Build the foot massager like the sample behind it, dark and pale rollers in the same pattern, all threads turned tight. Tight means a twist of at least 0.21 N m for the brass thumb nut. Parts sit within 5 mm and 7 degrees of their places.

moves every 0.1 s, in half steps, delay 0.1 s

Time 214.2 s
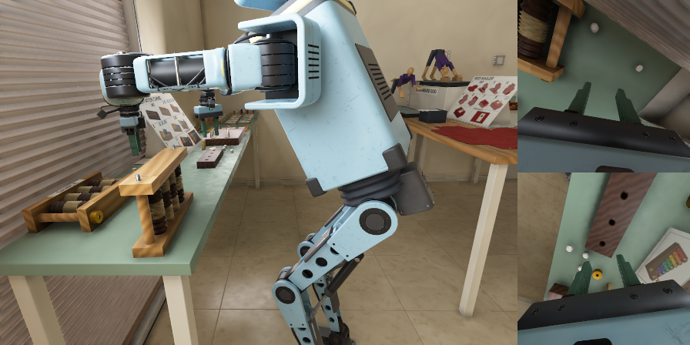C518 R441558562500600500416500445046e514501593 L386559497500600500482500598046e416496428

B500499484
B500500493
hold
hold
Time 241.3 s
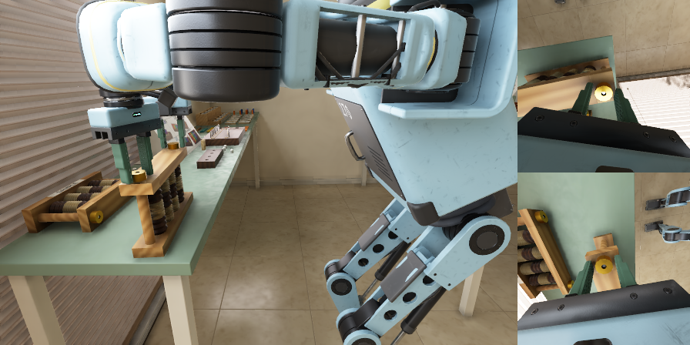C518 R436540435500600500599500511039e480490498 L436542375500600500468500405039e487491317

R500500498500396498500 L500498500500396500500
R500500500500396500500 L500500500500394500500
R500502500500396498500 L500502500500394500500
R498500500500396498500e500496498 L500500500500396500500
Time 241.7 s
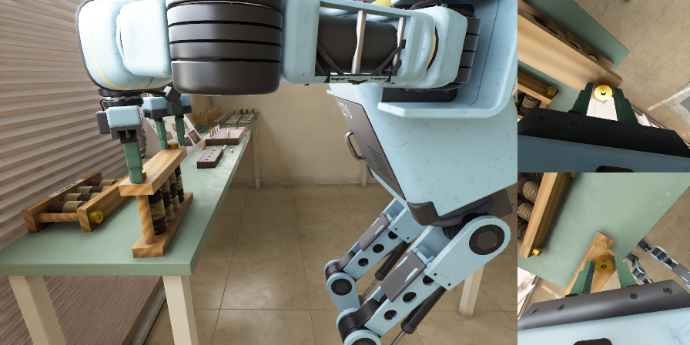C518 R436540435500600500563500578039e480490498 L436542375500600500545500411039e487491317

R500500498500396498500 L500500500502396500500
R500498498500396500500 L500500500502396500500
R502500500500396500500 L502500500500396500500e500494500
R500500500500396498500 L500500500500396500500
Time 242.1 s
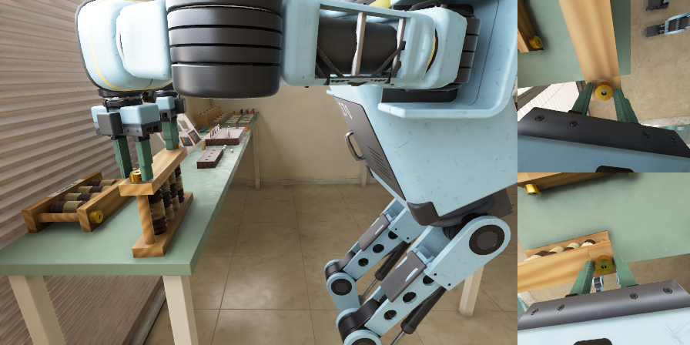C518 R436540434500600500490500599039e480490498 L436542375500600500595500468039e487491317

R500500500500396498500e500498500 L500500500500396500500
R500500498500396498500 L500500500500396500500
R500500500500396498500 L500500500500396500500
R502500500500396498500 L500498502500396502500
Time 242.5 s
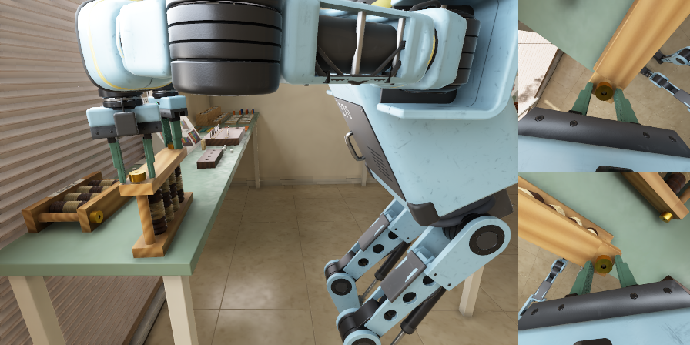C518 R436540434500600500417500555039e480491497 L436542375500600500585500553039e487491317

R502500500500394500500e500498502 L500500500500396500500e502492500
R502500500500394500500 L500500500500396500500
R500500500500396498500 L500500500500394500500
R500502502500396498500e500500502 L500502502500396500500
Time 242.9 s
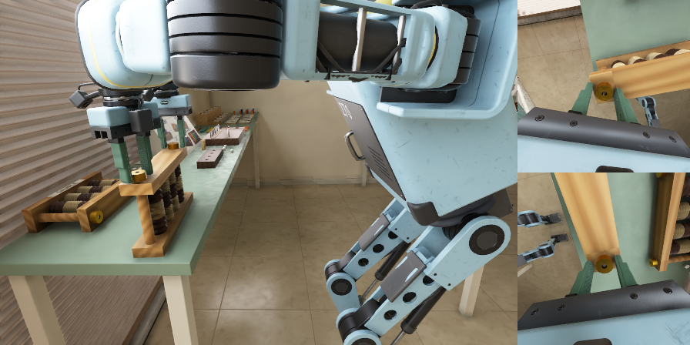C518 R436540434500600500401500489039e480491498 L436542375500600500532500595039e487490317

R500500502500396498500 L500500500500396500500
R500500500500396498500 L500500500500396500500
R500500500500396498500 L500500500500396500500
R500500500500396500500e501496504 L500500500500396500500e500494500
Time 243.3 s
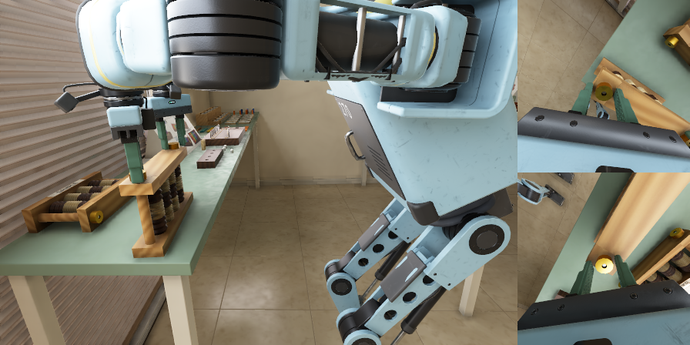C518 R436540435500600500445501417039e480492498 L436542375500600500447500585039e487490317

R500500502498396500500 L500500500500396500500
R500500502500396498500 L500500500500394500500
R500500500500396498500 L498498500500396500500
R500500500500402498500e500496500 L500500500500402500500
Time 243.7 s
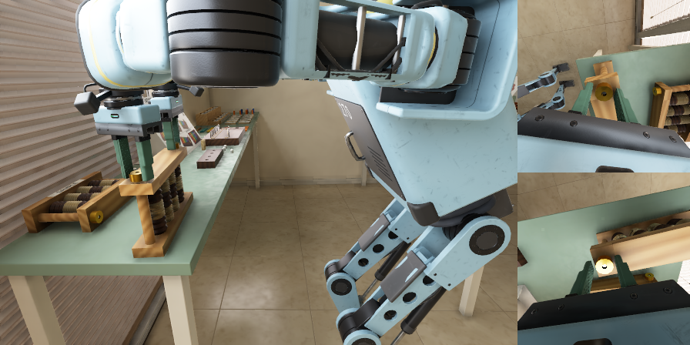C518 R436540435500600500510500400039e480491498 L436542375500600500405500532039e487489317

R500500500500438500500 L500500500500438500500
hold
R500500500
R498500500500500500477 L500500500500500500477
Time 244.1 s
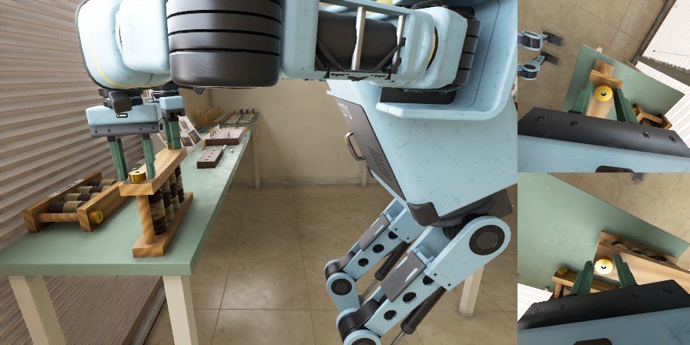C518 R436540435500600500554500416039e480491498 L436542375500600500401500486039e487489317

hold
R500500500
hold
R500500500500508500500 L500500500500508500500
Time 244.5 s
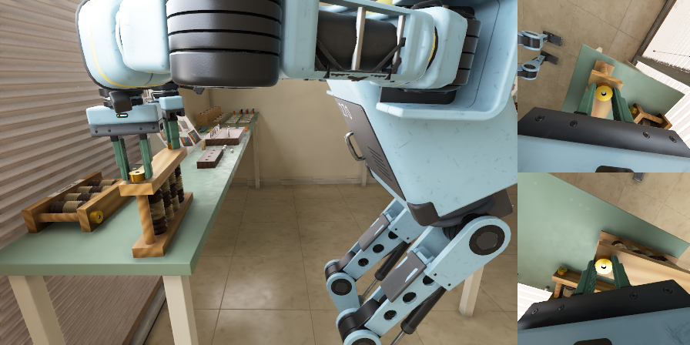C518 R436540435500600500554500416027e480491498 L436542375500600500401500485029e487489317

R500500500500544500500 L500500500500544500500
R500500500500582500500 L500500500500584500500e500496500
R500500500500600502500 L500500500500600500500
R500500500500604502500e500496500 L500500500500604500500
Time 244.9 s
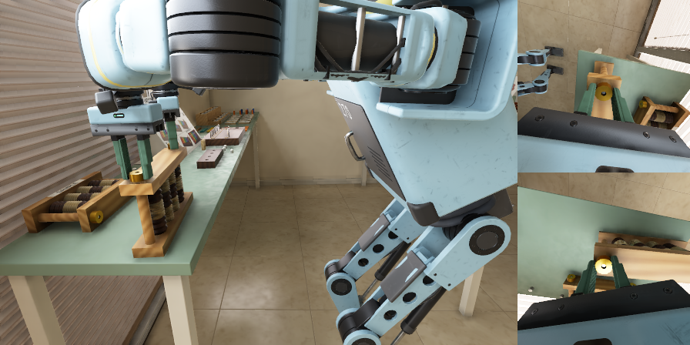C518 R436540435500600500516500401027e480492498 L436542375500600500404500527029e487489317

R500500500500606502500 L500500500500604500500
R500500500500604502500 L500500500500604500500
R500500500500604502500e500496500 L500500500500604500500
R500500500502604502500 L500500500500604500500
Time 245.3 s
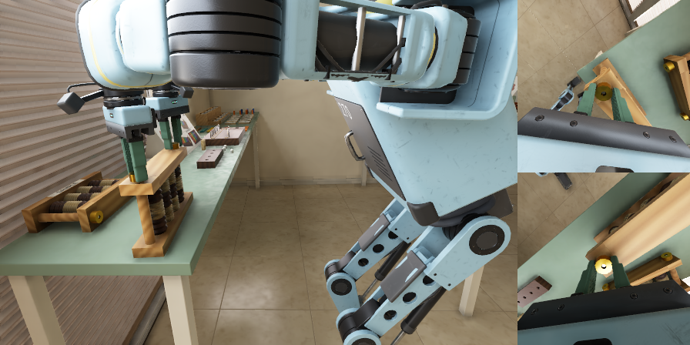C518 R436540434500600500441500419027e480491498 L436542375500600500451500587029e487490317

R500500500502606502500 L500500500500606500500
R500500500502606502500e500496498 L502500498500606500500
R500500500502604502500 L500500498500604500500
R500500500502604502500 L500500498500604500500e500496500
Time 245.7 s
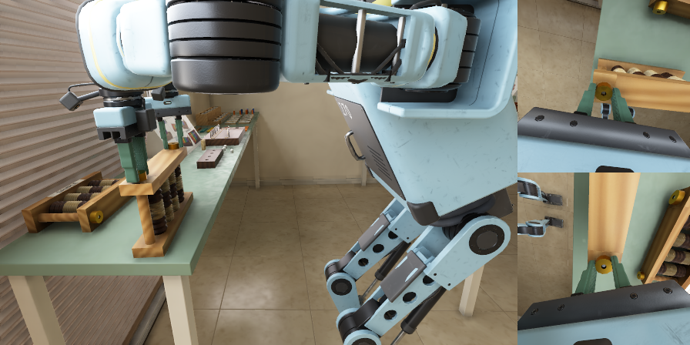C518 R436540434501600500403500475027e480491498 L436542375500600500518500598029e487490317

R500500500502604502500 L500500498500604500500
R500500500500604502500e500496502 L500500498498604500500
R500500500502604502500 L500500498498604500500
R498500500502606502500 L500500498500606500500
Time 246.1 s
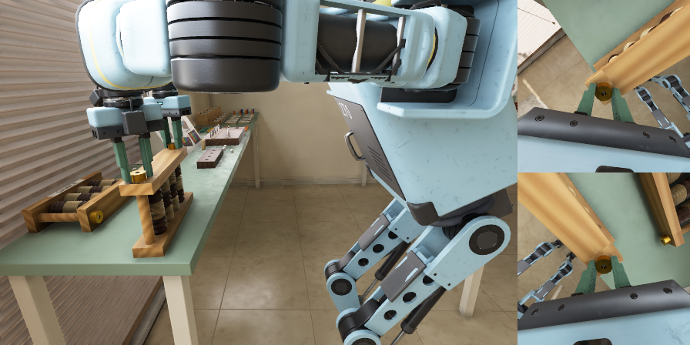C518 R436540434501600500419501559027e480491498 L436542375500600500587500549029e487490317

R498500500502604502500e503496503 L500500498500604500500
R500500500503604503500 L500500498500604500500
R500500502503604503500 L500500498500604500500
R500500502502606502500e500496500 L500500498500604500500e500496500
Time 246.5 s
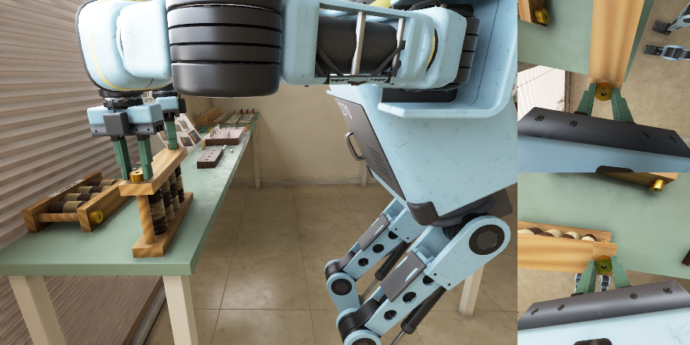C518 R436540435501600499475501597027e480490498 L436542375501600500598499483029e487491317

R498500500502606502500 L500500498500606502500
R500500500502604502500 L500500498500606502500
R500500502502604502500e500496500 L500500498498604500500
R500500502502604502500 L500500500498604500500
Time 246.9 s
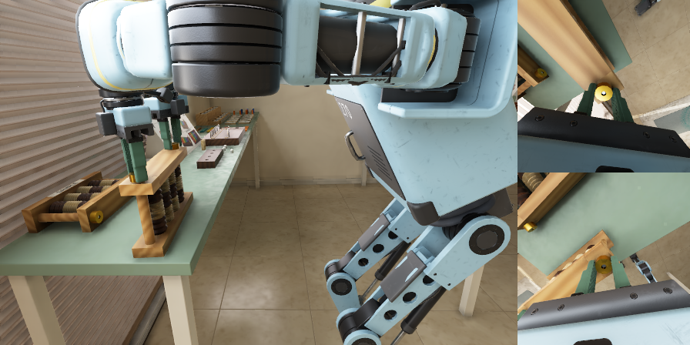C518 R436540435500600499559500581027e480490498 L436542375500600500549500413029e487491317

R500500502502604502500 L500500500500604500500
R500500502502604502500e500494500 L500500500500604500500
R500500500502606502500 L500500500500606500500e500496500
R500500500502598502500 L500500500500598500500
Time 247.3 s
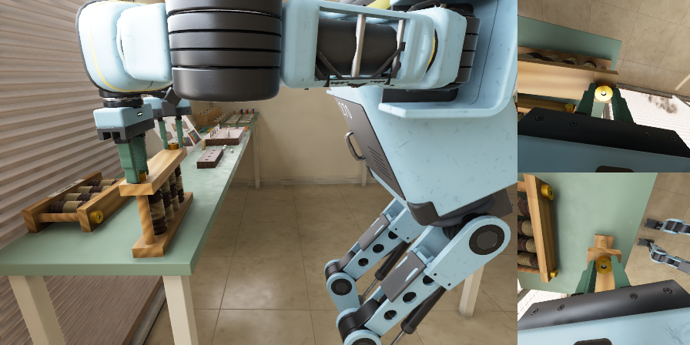C518 R436540435500600499597500526027e480490498 L436542375500600500483500401029e487492317

R500500500502560502500 L500500500500560500500
R500500500500522502500 L500500500500522500500
hold
hold
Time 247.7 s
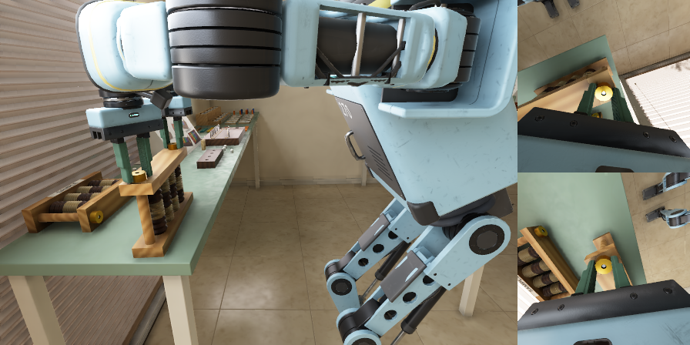C518 R436540435500600500598500478027e480489498 L436542375500600500440500420029e487491317

R500500500500456500512 L500500500500456500510
R498500500500412500500 L500500500500412500500
R498500500500396500500e500498500 L500500500500396500500
R500500500500396500500 L500500500500396500500
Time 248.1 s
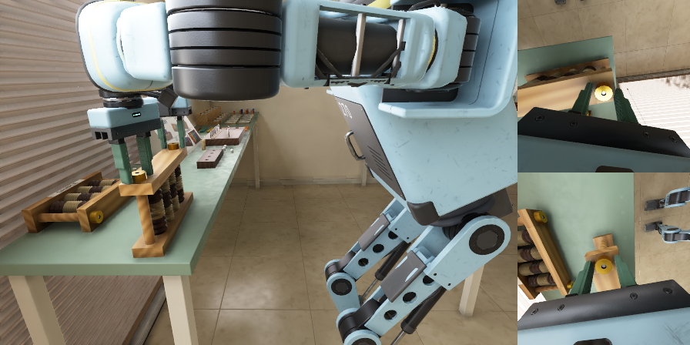C518 R436540435500600500598500520039e480490498 L436542375500600500477500403039e487492317

R500498500500396500500 L500500498500396500500e500494500
R500500500500396498500 L500500500500396500500
R500500500500396498500 L500500500500396500500
R500502498500396498500e499500496 L500500500500396500500
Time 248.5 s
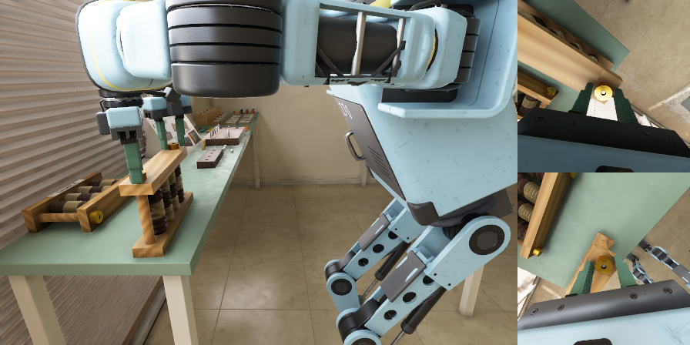C518 R436540435500600500555500583039e480491498 L436542375500600500553500415039e487491317

R500500498500396500500 L500500500500396500500
R500498498500396500500 L500500500500396500500
R500500500500396498500 L500500500500396500500e500494500
R500500500500396498500 L500500500500396502500
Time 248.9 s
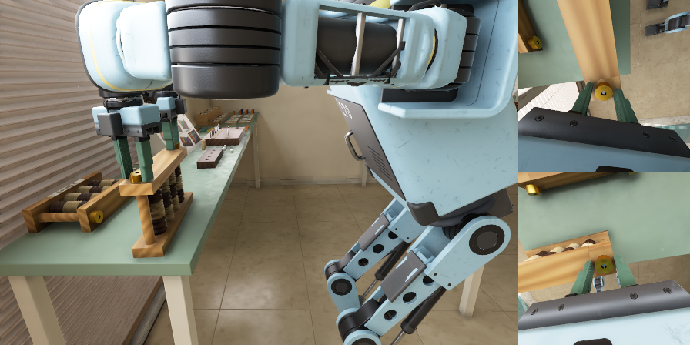C518 R436540435500600500480500598039e480491498 L436542375501600500597499477039e487491317

R502500500500396500500e500496502 L500500500500396502500
R502500500500396500500 L500500500502396500500
R500500500500394498500 L500500500502394500500
R500502500500396498500 L502500500500396500500
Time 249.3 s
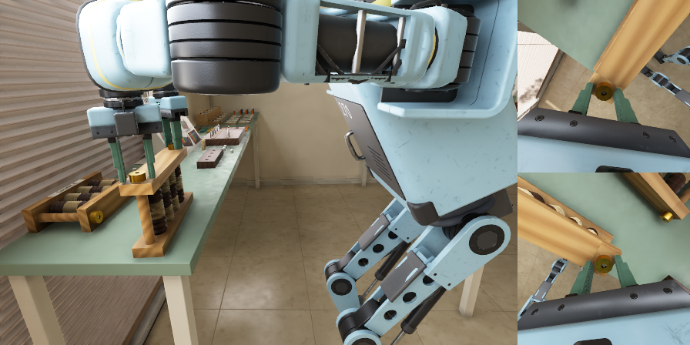C518 R436540434500600500423500563039e480491498 L436542375500600500590500544039e487491317

R500500500500396500500e500496500 L500500500500396500500e498494500
R502500500500396500500 L500500500500396500500
R502500500500396498500 L500500502500394500500
R500500500500396498500 L500500502500396500500
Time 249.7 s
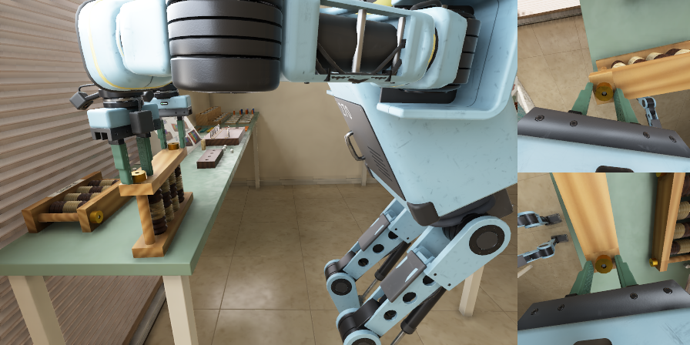C518 R436540434500600500400500490039e480491498 L436542375500600500532500595039e487490317

R500500500500396500500e500496500 L500500500500396500500
R500500502500394500500 L500500500500396500500
R500500502500394498500 L500500500500396500500
R500502500500402498500 L500500500500402500500e500494500
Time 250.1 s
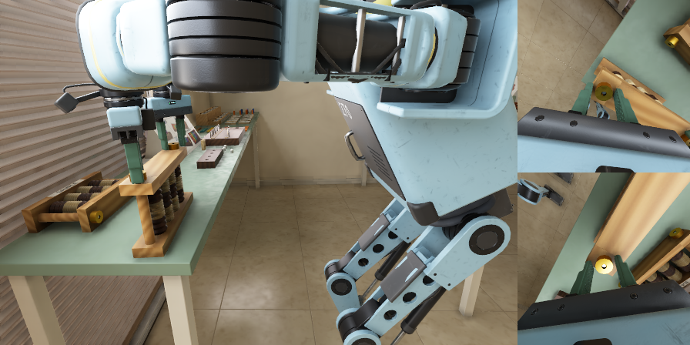C518 R436540435500600500445500416039e480491498 L436542375500600500447500585039e487490317

R500500500500440500500 L500500500500438500500
L500500500
R500498500500498500500
R500500500500500500477 L500500500500500500477
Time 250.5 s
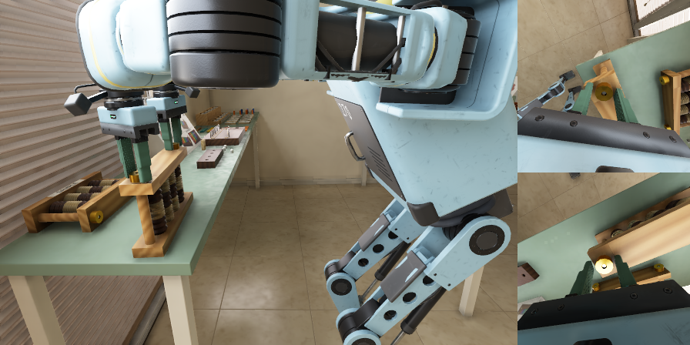C518 R436540435500600500478500402039e480492498 L436542375500600500420500560039e487489317

hold
hold
hold
R500500502500508500500 L500500500500508500500
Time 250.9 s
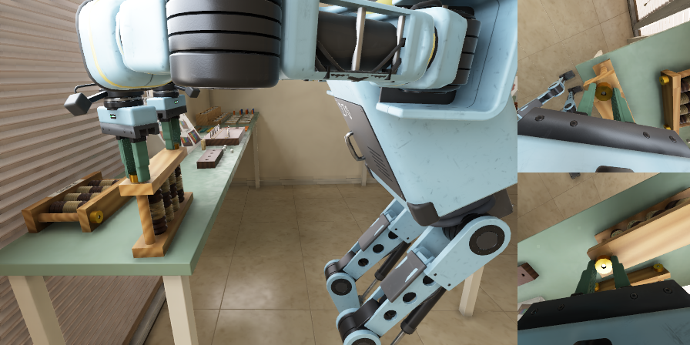C518 R436540435500600500479500402027e480492498 L436542375500600500420500560029e487489317

R500500500500542500500e500494498 L500500500500544500500
R500500500500580500500 L500500500500584500500
R500502500500598500500 L500500500500602500500
R500502500500602502500e500496500 L500500500500604500500
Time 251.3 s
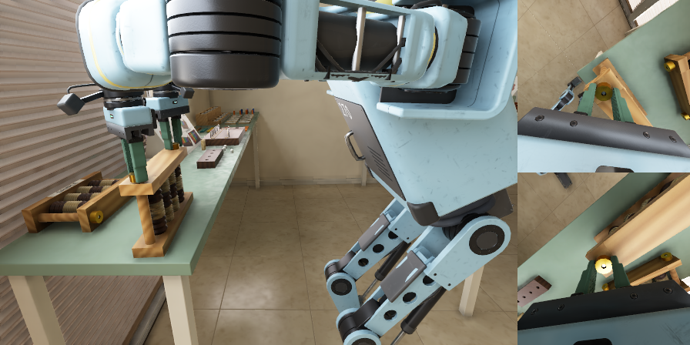C518 R436540434500600500442500419027e480492498 L436542375500600500452500588029e487490317

R500500500500600502500 L500500498500604500500
R500500500500600502500 L500500498500604500500
R500500500500602502500 L500500498500604500500
R500500500500602502500e500496500 L500500498500604500500e502496498
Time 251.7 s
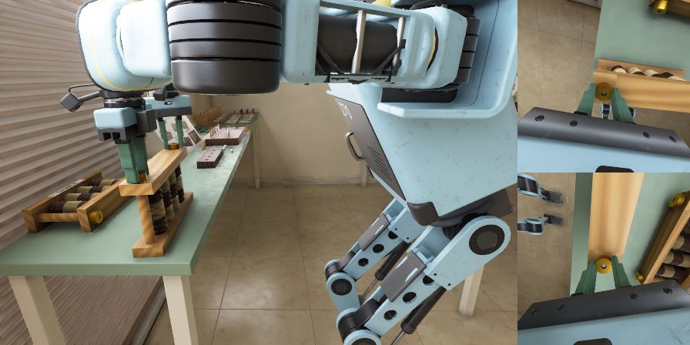C518 R436540434500600500404500471027e480491498 L436542375500600500518500598029e487491317

R500500500500602502500 L500500498500606500500
R500500500502602502500 L500500498500606500500
R498502500502602502500e502496502 L500500498500604500500
R498502500500600502500 L500500498500604500500
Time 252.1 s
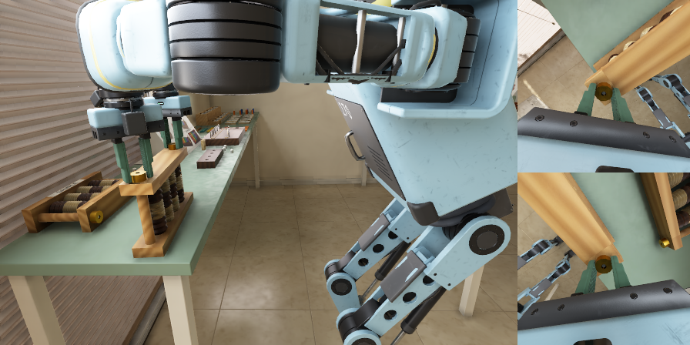C518 R436540434500600500411500546027e480491498 L436542375500600500583500556029e487491317

R498500500500600502500 L500500498500604500500
R498500500502598502500 L500500498498602500500
R498500500502584502500e500494500 L500500498498584500500e502494500
R500500500503566503500 L500500498500566500500
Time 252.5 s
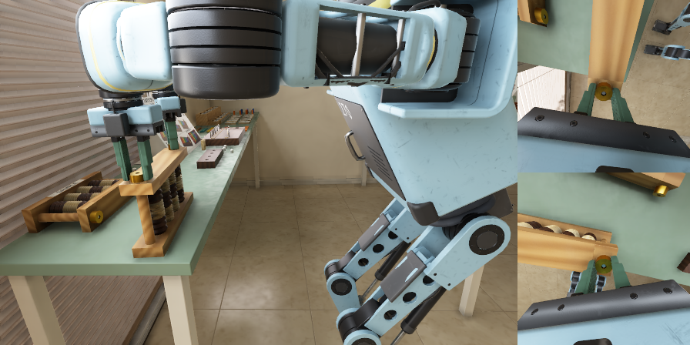C518 R436540435501600499474501596027e480491498 L436542375500600500597499475029e487491317

R500500500503556503500 L500500498500558500500
R500500500502556502500 L500500498500556500500
R500500500502556502500 L500500498500556500500
R500500500500554500500 L500500498500552500500
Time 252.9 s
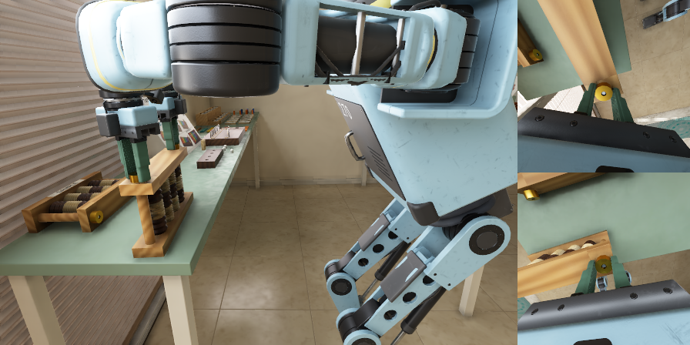C518 R436540435500600500511500599027e480491498 L436542375500600500580500440029e487491317

R498500500500536500500 L500500500500532500500
R498500500
hold
hold
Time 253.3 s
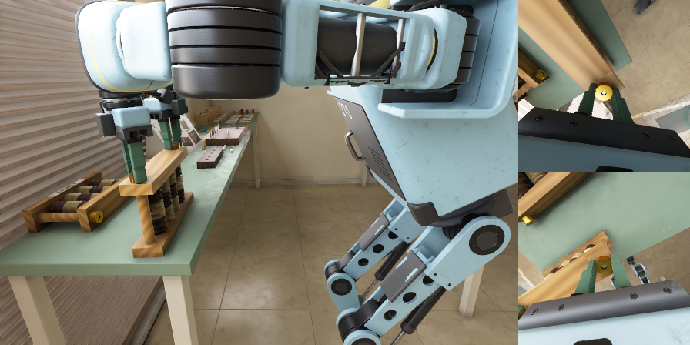C518 R436540435500600500535500594028e480491498 L436542375500600500563500422027e487491317

L500500500500516500500
L500500500500534500500
L500500500500542500500
L500500500500540500500
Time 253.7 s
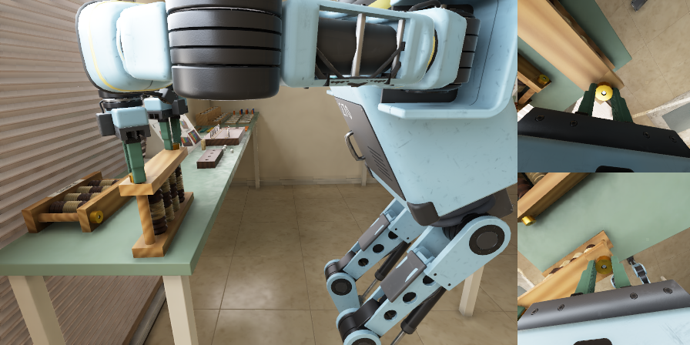C518 R436540435500600500535500594028e480491498 L436542375500600500553500415027e487492317

L500500500500526500500
hold
hold
R500500500500504500522 L502500500500504500523
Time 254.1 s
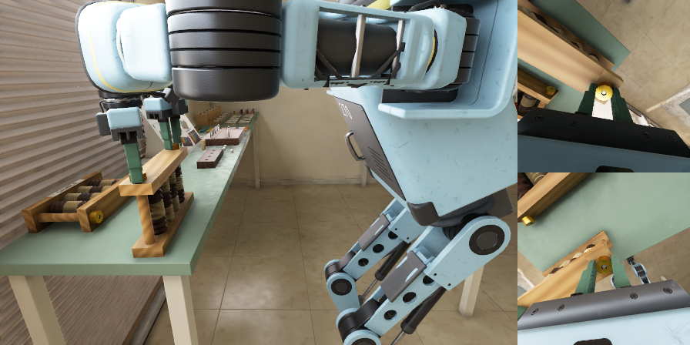C518 R436540435500600500535500594028e480491498 L436542375500600500537500407027e487492317

Re500492500
hold
hold
R500496500 L500494500
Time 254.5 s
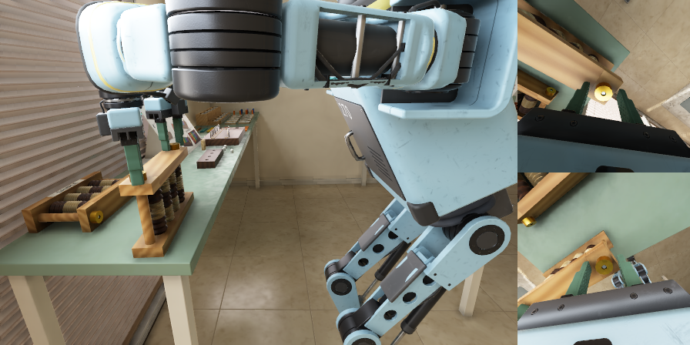C518 R436540435500600500536500593050e480490498 L436542375500600500536500407050e487492317

R500476500 L500474500
R503454505 L503454495
R516446527 L515446472e519470475
R532448553 L527450445
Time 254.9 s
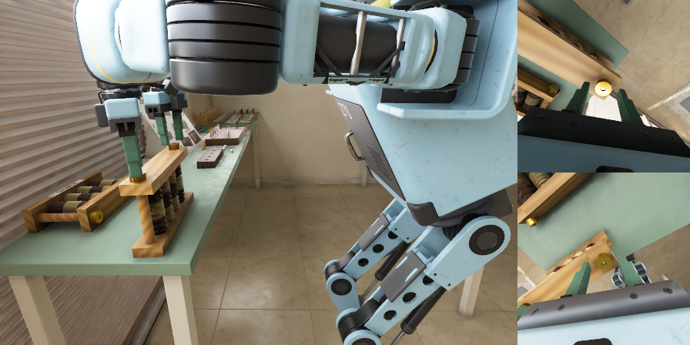C518 R436535435500600500536500593050e480488498 L436537374500600500536500407050e487490317

R543460567 L536460429
R546476574 L539476422
R544484572 L537484423
R541488569e530496573 L536488427
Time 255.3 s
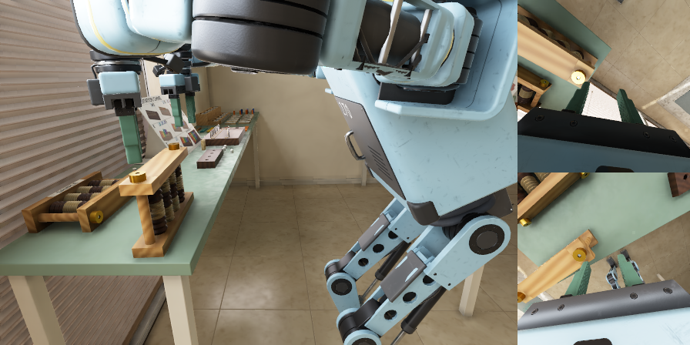C518 R446526451500600500536500593050e486484518 L444528358500600500536500407050e499486302

R534492554e527496558 L529492443
R524496538e521496541 L520496459
R510498520 L508498478
L503500493
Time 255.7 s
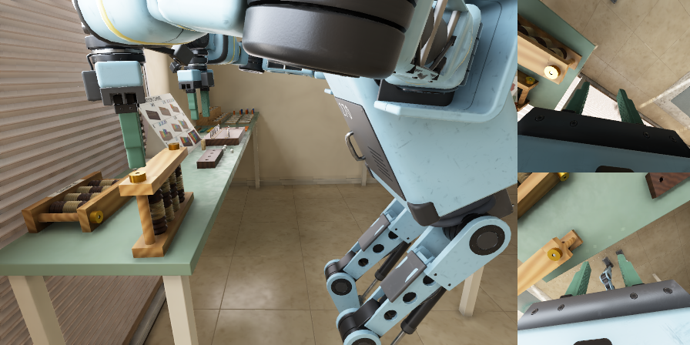C518 R452525461500600500536500593050e490483527 L450527347500600500536500407050e506487297

hold
hold
hold
hold
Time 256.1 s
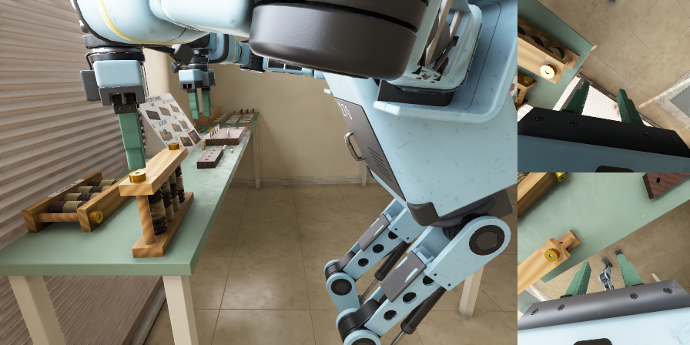C518 R452525462500600500536500593050e490483527 L450526347500600500536500407050e506487296

hold
hold
hold
hold
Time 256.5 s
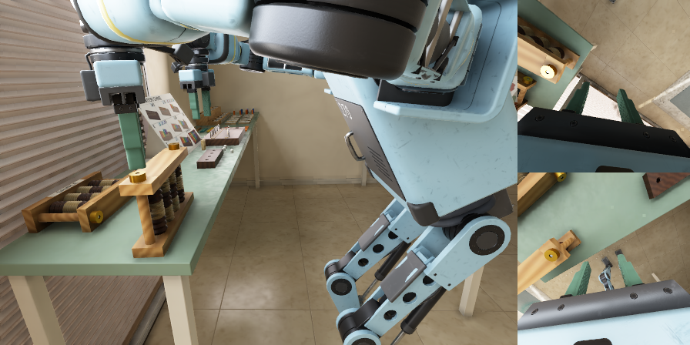C518 R452525462500600500536500593050e490483527 L450526347500600500536500407050e506487296

hold
hold
hold
hold
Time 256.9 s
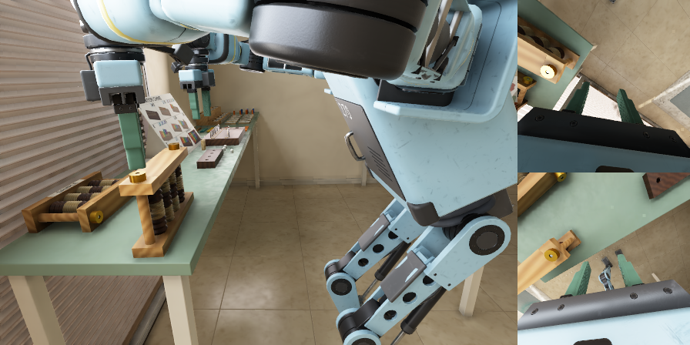C518 R452525462500600500536500593050e490483527 L450526347500600500536500407050e506487296

done
